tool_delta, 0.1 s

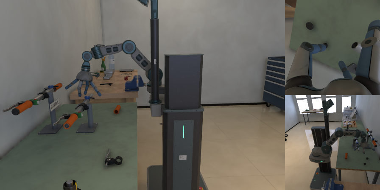R -427 358 1436, -19 98 -7, -15 -9 -98, 64, tips 0 -41 158, 124 0 138, 0 43 158, -124 0 138. Base. Camera 496, -1 26 97, 100 2 0

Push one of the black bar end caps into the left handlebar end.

R478485545505501487485t500509497i499500501m500487496r501500502 B500500500
